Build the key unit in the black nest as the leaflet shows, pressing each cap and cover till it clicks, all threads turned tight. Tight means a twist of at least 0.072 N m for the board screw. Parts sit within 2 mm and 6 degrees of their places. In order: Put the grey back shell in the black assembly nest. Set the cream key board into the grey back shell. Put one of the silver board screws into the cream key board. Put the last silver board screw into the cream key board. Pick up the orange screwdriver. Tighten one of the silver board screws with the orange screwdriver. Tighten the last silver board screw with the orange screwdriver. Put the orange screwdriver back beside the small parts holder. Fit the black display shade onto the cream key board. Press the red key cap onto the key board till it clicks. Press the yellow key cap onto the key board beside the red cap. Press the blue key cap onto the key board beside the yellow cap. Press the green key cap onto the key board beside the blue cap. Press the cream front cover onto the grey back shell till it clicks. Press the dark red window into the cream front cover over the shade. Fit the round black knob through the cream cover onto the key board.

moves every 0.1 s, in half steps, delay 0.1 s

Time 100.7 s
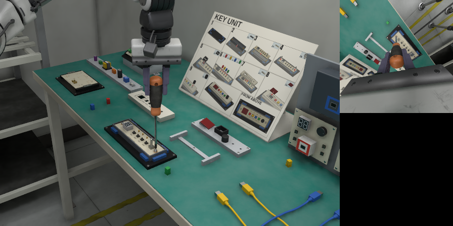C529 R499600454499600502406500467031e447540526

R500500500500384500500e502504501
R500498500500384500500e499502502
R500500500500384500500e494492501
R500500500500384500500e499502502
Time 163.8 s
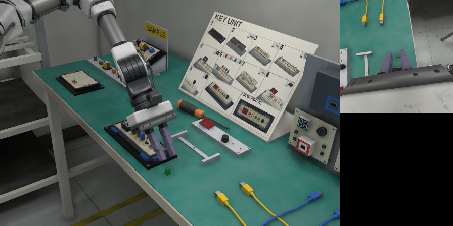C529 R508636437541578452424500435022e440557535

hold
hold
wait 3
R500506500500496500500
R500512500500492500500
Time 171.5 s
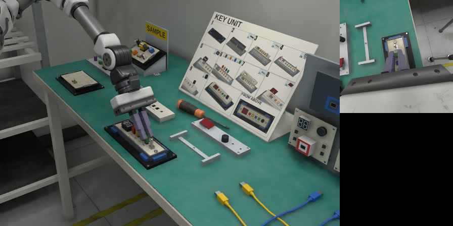C529 R493638462538578450420500440010e411552545

R496500502
R496500499
R498500496
R501500496
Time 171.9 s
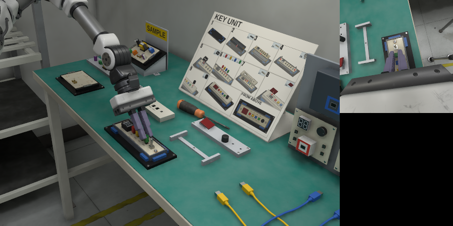C529 R493638462538578450420501440010e411552545

R501500498
R502500501
hold
hold
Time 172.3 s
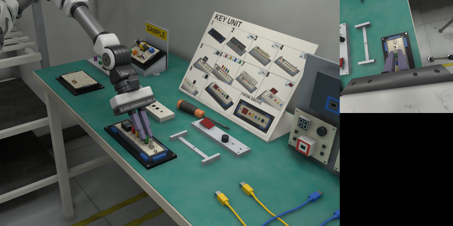C529 R493638462538578450420500440010e411552545

hold
R500504500
R499510502
R500512500
R499514502
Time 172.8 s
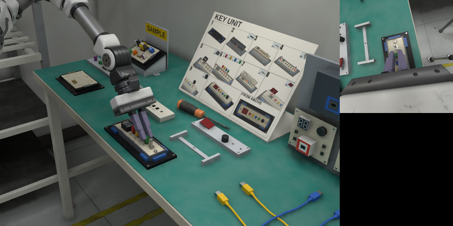C529 R493639462538577450420501440010e411552545

R502514501
hold
hold
R502508501
R502502501501500503510
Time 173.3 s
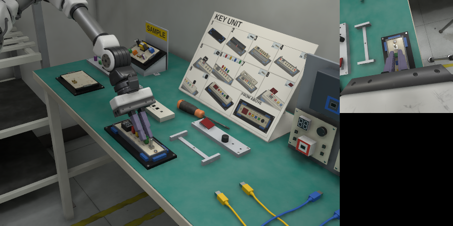C529 R493639462538577449420501440010e411553545

R502500501502500501509
hold
hold
hold
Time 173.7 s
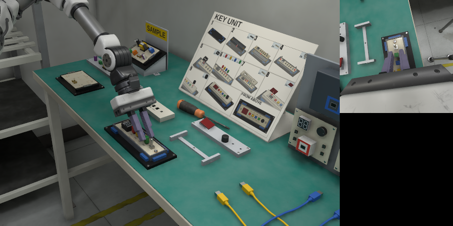C529 R493639462538578450420500440019e411552545

hold
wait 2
R500488500
R501478503
R499474519
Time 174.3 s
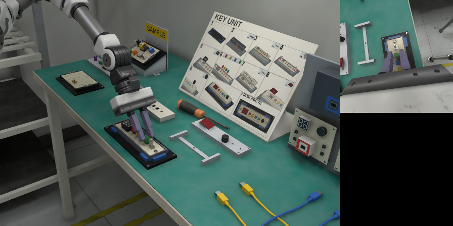C529 R493637462538578450420500440019e411551544

R500476539500500500513
R503482567
R501492590498500499526
R499500604
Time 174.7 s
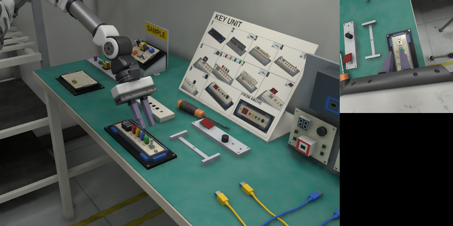C529 R493633473538578450420501440019e398555547

R499504608500502500530
R500506609500502500500
R502508608500502500511
R502510608
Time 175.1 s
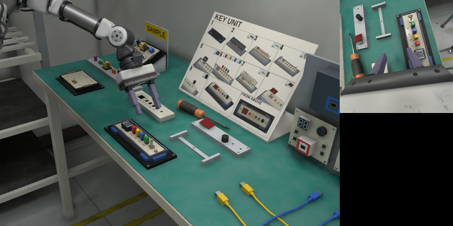C529 R493633496538577449419500441063e386565547

R500510607500502500507
R499510594
R500510575
R501510549
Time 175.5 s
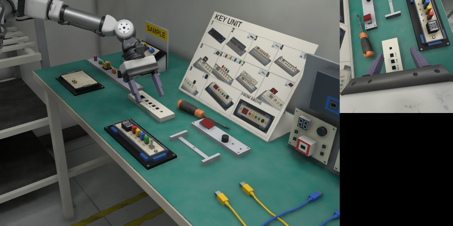C529 R493635517537577448419500442072e383571547

R501508527
R499506512500500500500
hold
hold
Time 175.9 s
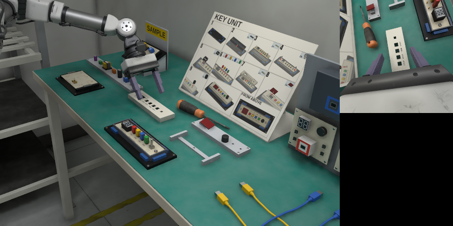C529 R493637522537576447419500442072e383573547

hold
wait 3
R500506500
R500516500
R500528500
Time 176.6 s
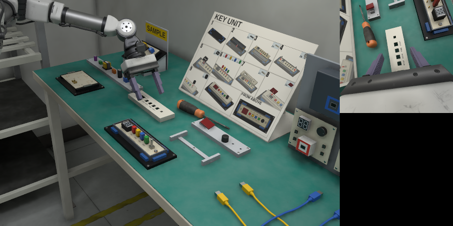C529 R493638522537577448419500442072e383574547

R500534500
R500530500
R500520500500500500476
R500512500
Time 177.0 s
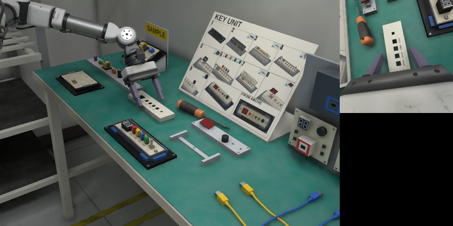C529 R493644522537576448419500442072e384577547

hold
hold
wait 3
R498500499500500500490
hold
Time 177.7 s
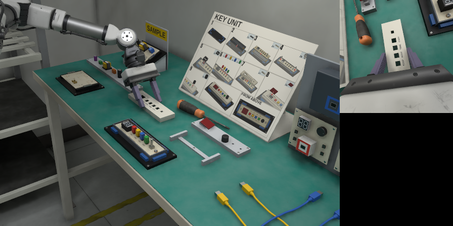C529 R493645522537576448419500442056e384577547

R500500500
hold
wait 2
R500488500
R499474497
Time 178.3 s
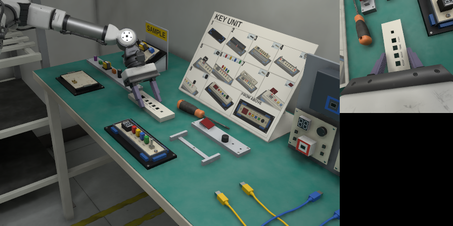C529 R493645522537576447419500442055e384577547

R499456487
R498446474
R495456451
R492474427
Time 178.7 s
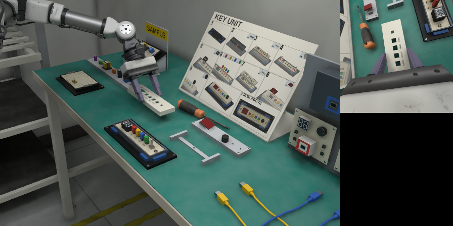C529 R492635518537577448419500442055e383571547

R491486407498498499500
R489488398
R488488393
R487488394e527454499
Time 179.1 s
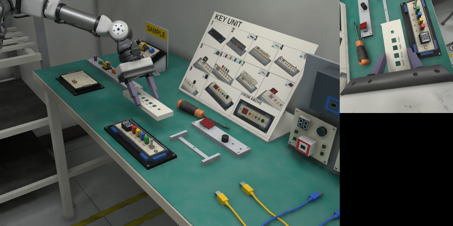C529 R490632498538576448419500441055e383564547

R488492397e537450499
R489496403500498500500e546454497
R492500419498498499500e543462498
R493508439e538472497
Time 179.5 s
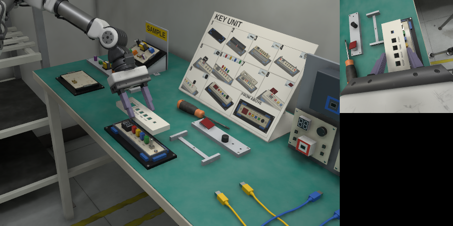C529 R488631476538577449420500440055e392554546

R495516465e531488497
R499520484e516500501
R498514496
hold
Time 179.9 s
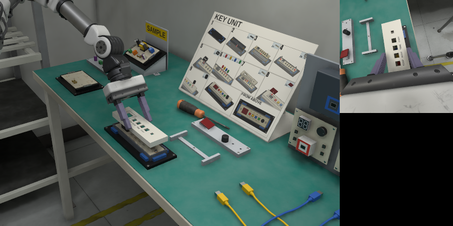C529 R487634470539576448420500440055e397553546

R500500500
hold
hold
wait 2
R499510502501500503500
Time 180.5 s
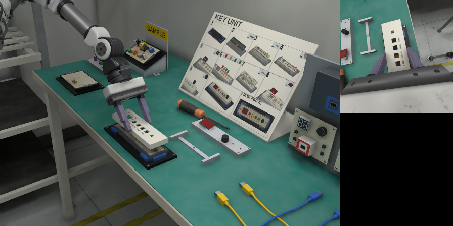C529 R487635470539576448420500440055e397553546

R499520502
R499522502
R501516503
R499510502
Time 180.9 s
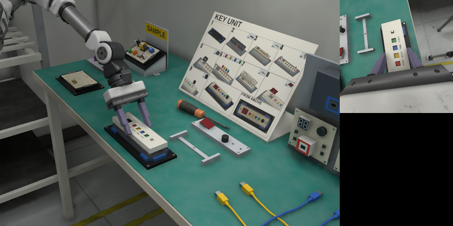C529 R487639470538577448420499440055e398555547

R500504500
hold
hold
R500506500
R500512500
